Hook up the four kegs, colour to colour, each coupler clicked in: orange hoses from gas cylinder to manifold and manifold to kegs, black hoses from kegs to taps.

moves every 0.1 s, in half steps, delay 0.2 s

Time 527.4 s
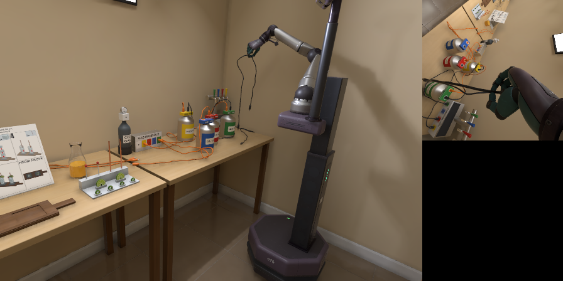C518 R570490733471584547423509437000t518537606i519553607m507545562r490543556l478541551e672481688

hold
hold
R499498494
hold
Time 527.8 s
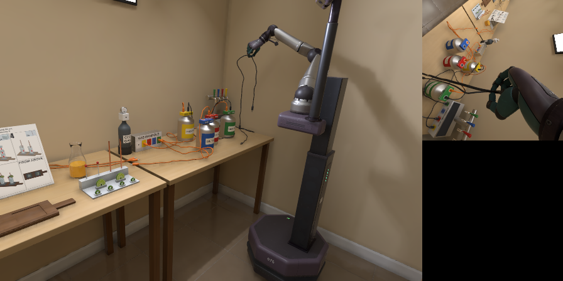C518 R570490733471583547423509437000t518537606i519553607m507545562r490543556l478541551e672481688

R499498494
hold
hold
hold
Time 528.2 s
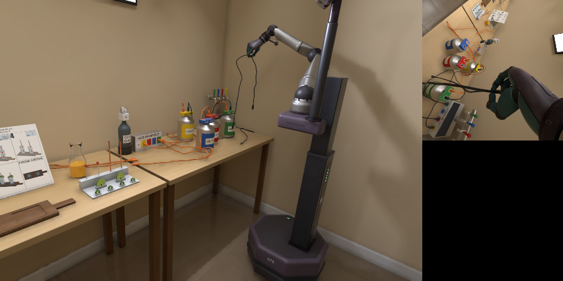C518 R570490733471583547423509437000t518537606i519553607m507545562r490543556l478541551e672481688

hold
hold
hold
hold
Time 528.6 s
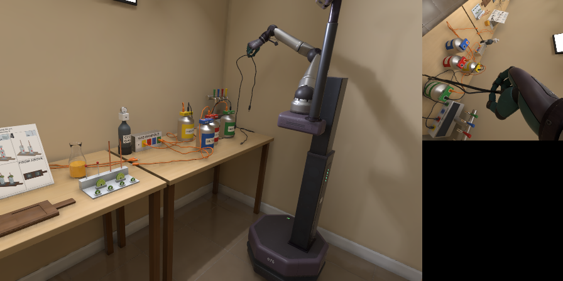C518 R570490733471583547423509437000t518537606i519553607m507545562r490543556l478541551e672481688

hold
hold
hold
hold
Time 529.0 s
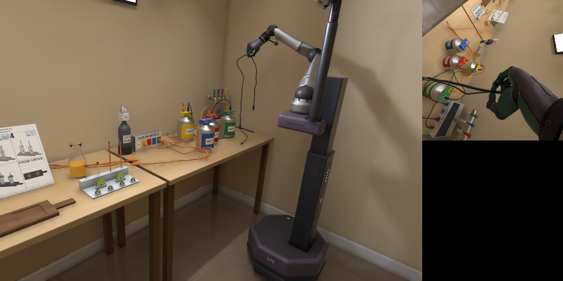C518 R570490733471583547423509437000t518537606i519553607m507545562r490543556l478541551e672481688

hold
hold
hold
hold
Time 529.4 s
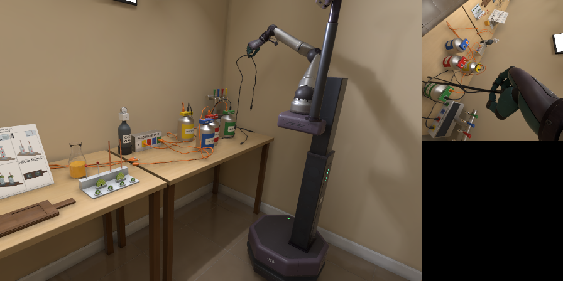C518 R570490733471583547423509437000t518537606i519553607m507545562r490543556l478541551e672481688

hold
hold
hold
hold
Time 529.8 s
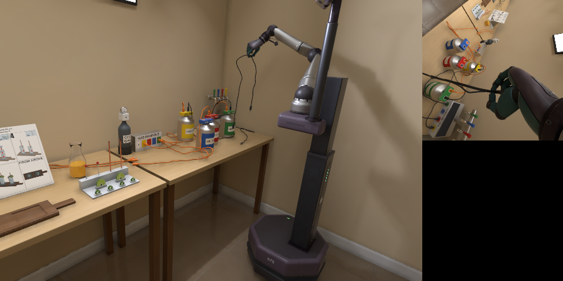C518 R570490733471583547423509437000t518537606i519553607m507545562r490543556l478541551e672481688

hold
hold
hold
hold
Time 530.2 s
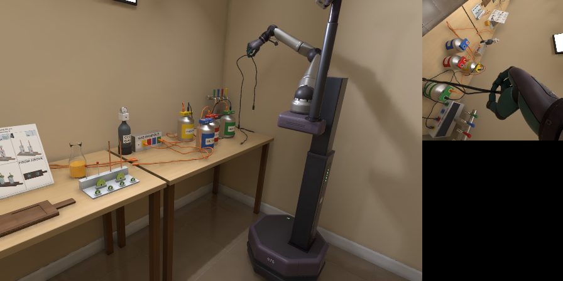C518 R570490733471583547423509437000t518537606i519553607m507545562r490543556l478541551e672481688

hold
hold
hold
hold
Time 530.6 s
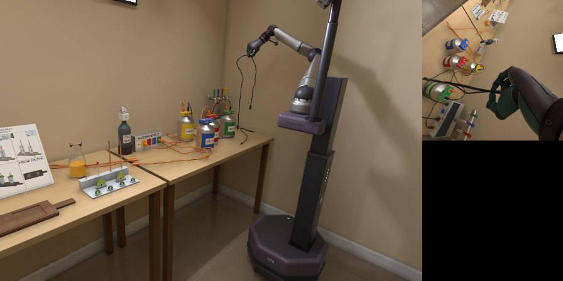C518 R570490733471583547423509437000t518537606i519553607m507545562r490543556l478541551e672481688

hold
hold
hold
hold
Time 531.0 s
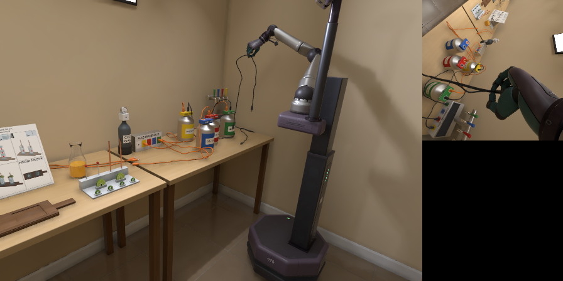C518 R570490733471583547423509437000t518537606i519553607m507545562r490543556l478541551e672481688

hold
hold
hold
hold
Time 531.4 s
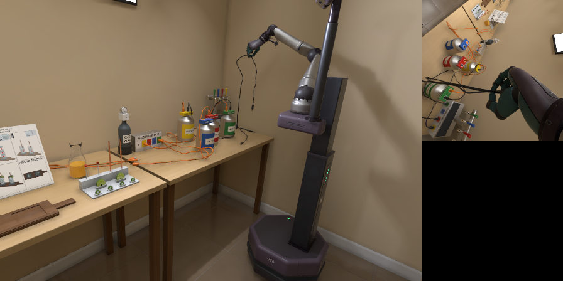C518 R570490733471583547423509437000t518537606i519553607m507545562r490543556l478541551e672481688

hold
hold
hold
hold
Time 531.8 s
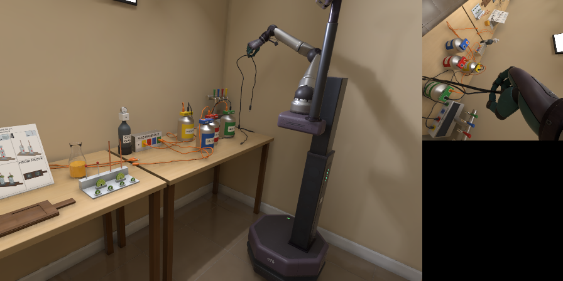C518 R570490733471583547423509437000t518537606i519553607m507545562r490543556l478541551e672481688

hold
R508510498
R514524499498502498500
R522544500495504497500
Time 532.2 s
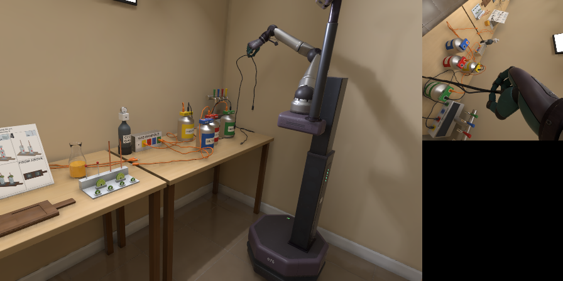C518 R570490733471583547423509437000t518537606i519553607m507545562r490543556l478541551e672481688

R524558495491508494500
R507570486479512488500
R489576474464518483500
R465572460454522485500
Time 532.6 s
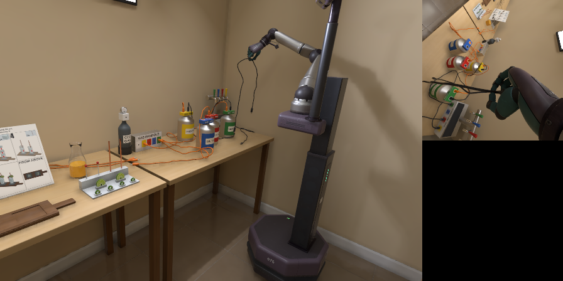C518 R573499732475587544421508439000t518537606i519553607m507545562r490543556l478541551e676482687

R453568448451526490500
R447566441461530500500e490506510
R448570435471532508500
R448574433482532514500
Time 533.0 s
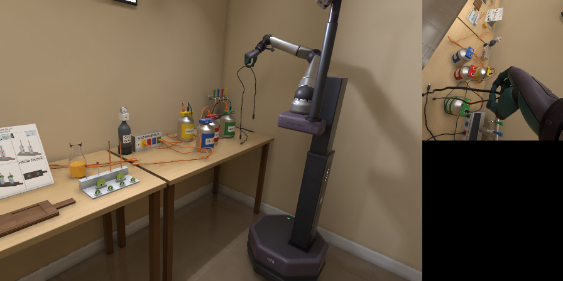C518 R568510726485596525415501448000t518537606i519553607m507545562r490543556l478541551e672482689

R448574433488532519500
R446576433492532520500
R444576436493534518500
R444576434497532515500
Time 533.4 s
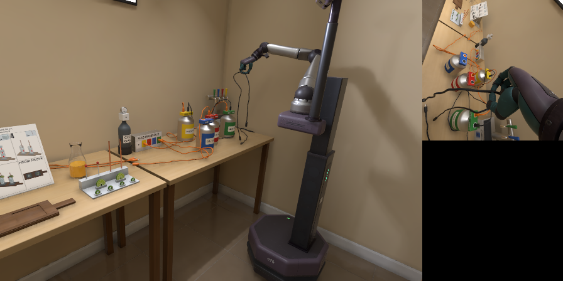C518 R557523714482597517406488467000t518537606i519553607m507545562r490543556l478541551e674482688

R443578432498532511500
R445578430497530505500
R449578431494530499500
R453578430490528492500
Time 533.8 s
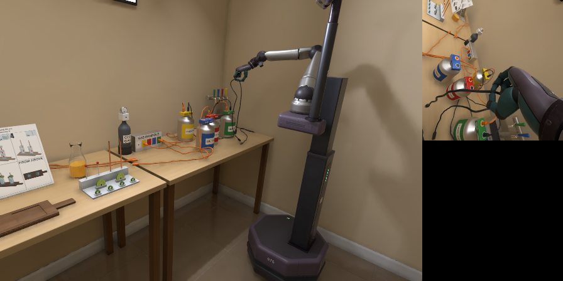C518 R549535705479596518403482482000t518537606i519553607m507545562r490543556l478541551e672476683

R457576431487526488500
R459576431485524487500
R461576430485524487500
R463578430483524487500
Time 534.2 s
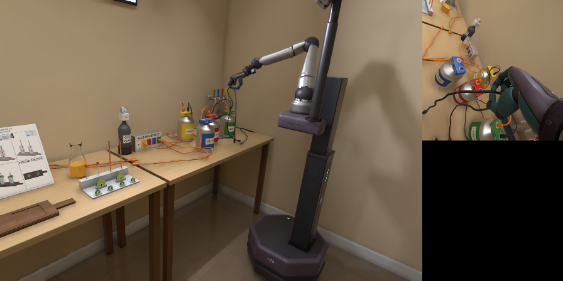C518 R540550693487598514401487500000t518537606i519553607m507545562r490543556l478541551e652464672

R467578427483522489500
R470578424482522491500
R472578424480520494500
R474580424480520494500
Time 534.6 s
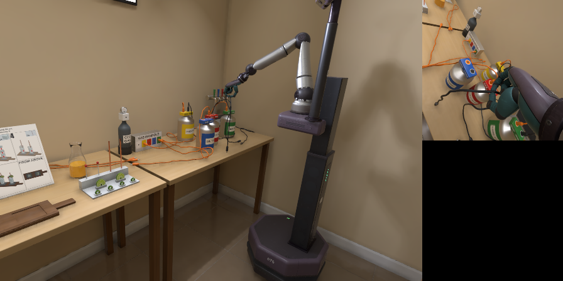C518 R535561682495600506401494512000t517537606i519553607m507545562r490543556l478541551e639461666

R476582423482518493500
R476582423485516495500
R475580426487514497500
R471582428489510498500
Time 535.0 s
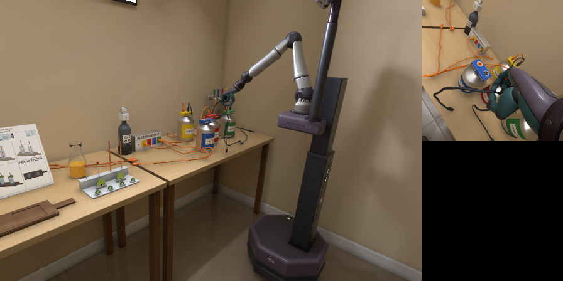C518 R530575670499600496403500524000t517537606i519553607m507545562r490543556l478541551e624462661

R469584429494508499500
R465586429498504500500
R463586430502500502500
R462584432506498501500
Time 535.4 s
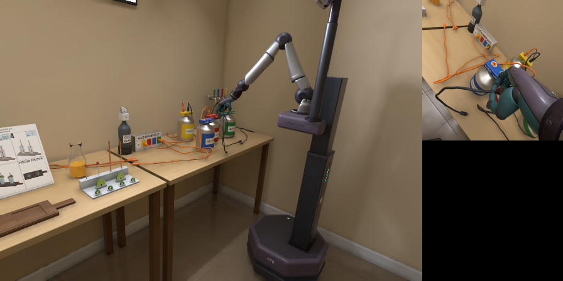C518 R525589658500599490404503529000t517537606i519553607m507545562r490543556l478541551e607465652

R462584434511498502500
R462584434513496502500
R462586434515496501500
R461586437515494501500
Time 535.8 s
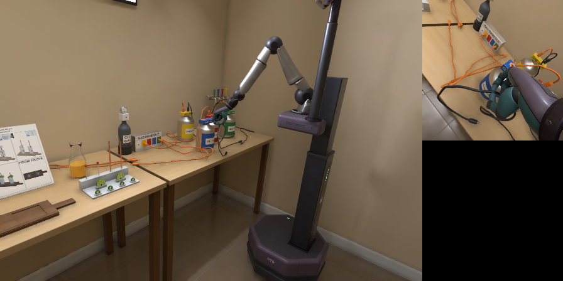C518 R518605646500600494404502529000t517537606i519553607m507545562r490543556l478541551e587476631

R461588439513494502500
R459588441510494500500
R459590441508494500500
R458592443506492499500
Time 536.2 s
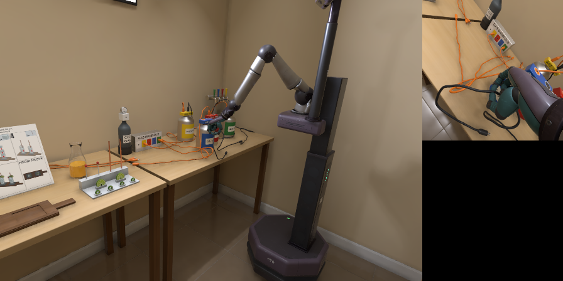C518 R512617637500600500403500526000t517537606i519553607m507545562r490543556l478541551e578486617

R460590443504490499500
R463582450504490499500
R469572457502490500500
R477556466502492500500
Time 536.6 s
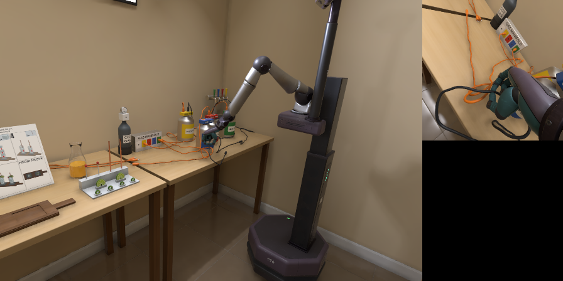C518 R504632628501600503402500521000t517537606i519553607m507545562r490543556l478541551e571501606

R483542475500494500500
R491526486500496502500
R496512493
hold
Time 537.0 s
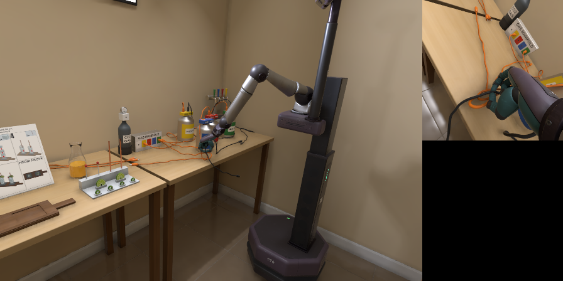C518 R500642622501600504401501517000t517537606i519553607m507545562r490543556l478541551e567513602

hold
hold
hold
hold
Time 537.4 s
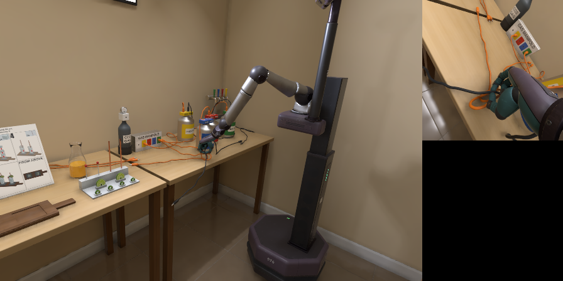C518 R500643622501600505401500516000t517537606i519553607m507545562r490543556l478541551e567514601

R503498504
R503498505
hold
hold
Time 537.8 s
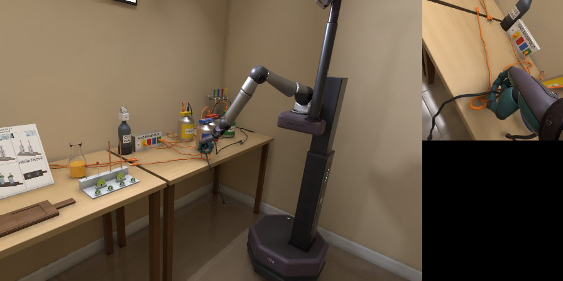C518 R500643622501600505401500516000t517537606i519553607m507545562r490543556l478541551e567514601

hold
hold
Rt502516491i503485490m500500501
Rt501508495i501494495m500499504r500499503l501499503
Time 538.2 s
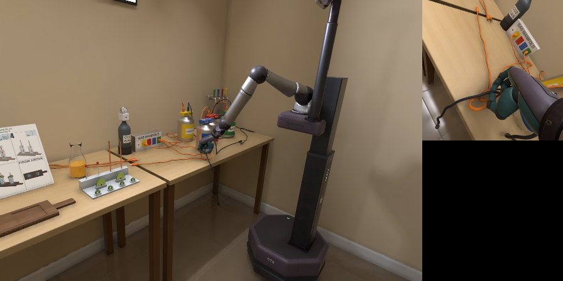C518 R500643622501600505401500516000t517537606i519553607m507545562r490543556l478541551e567514601

Rt500497499i499507499m500499506r500499504
Rt500491500i498513500m500497507r500498508l501498507
Rt500489502i498515501m500500508r500499504l500499504
Ri499510501
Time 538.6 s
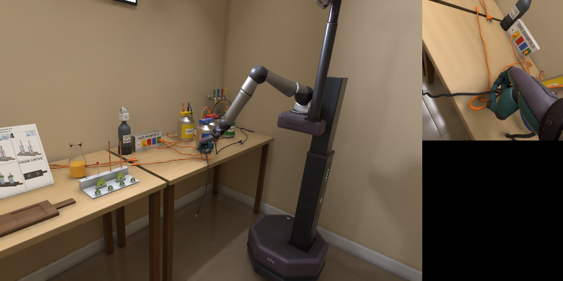C518 R500643622501600505401500516001t517535605i519558606m507543568r490541560l479540554e567514601

Rt500497501i500503501r500500502l500500502
hold
Ri500499500
Rr500500502l500500501
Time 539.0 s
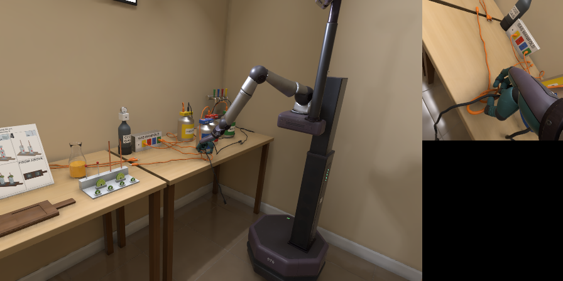C518 R500643623501600505401500516014t517527607i518567608m507544574r490541564l478539558e567514602

R504490499t500501500
R504474499
R502448500r500499501
R502418502
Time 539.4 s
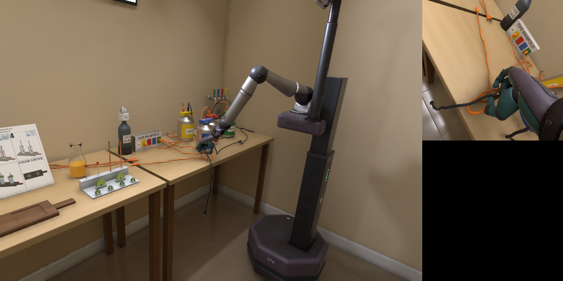C518 R500642622501600505401500517013t517527607i517567608m507544574r490541566l478539559e567514602

R502394502
R502376502
R502372500
R502384500
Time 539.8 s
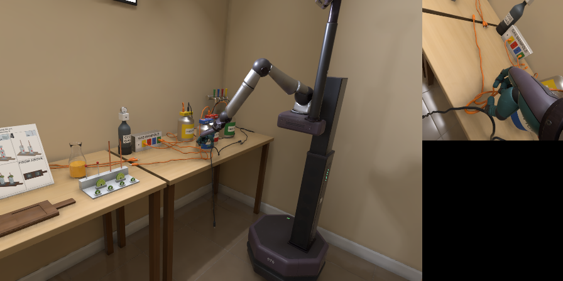C518 R500629623500600505401500517012t517528607i517567608m507544574r490540566l478539559e570504603

R504410501
R504446501
hold
hold
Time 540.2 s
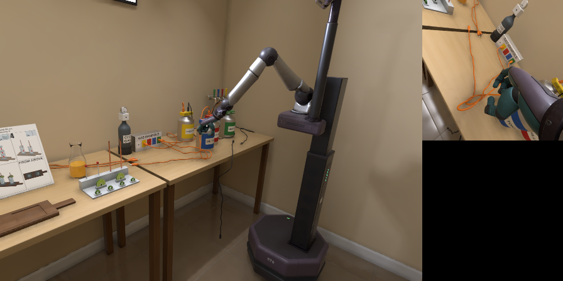C518 R500612623500600505401500516012t517528607i517567608m507544574r490540566l478539559e578490607

hold
hold
hold
hold
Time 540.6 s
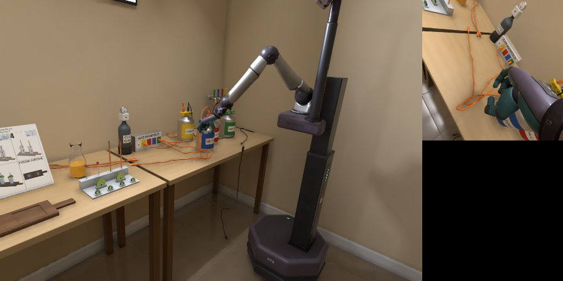C518 R500610622501600505401500516012t517528607i517567608m507544574r490540566l478539559e579488607

hold
hold
hold
hold
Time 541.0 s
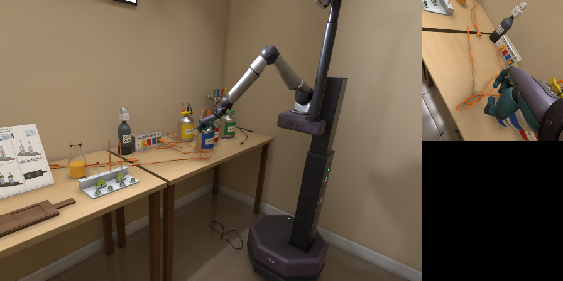C518 R500610623501600505401500516012t517528607i517567608m507544574r490540566l478539559e579488607

hold
hold
hold
hold
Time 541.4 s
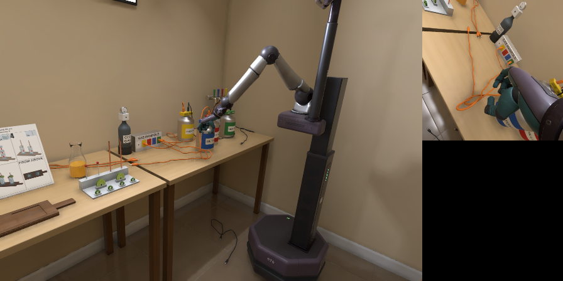C518 R500610623501600505401500517012t517528607i517567608m507544574r490540566l478539559e579488607

hold
hold
hold
hold
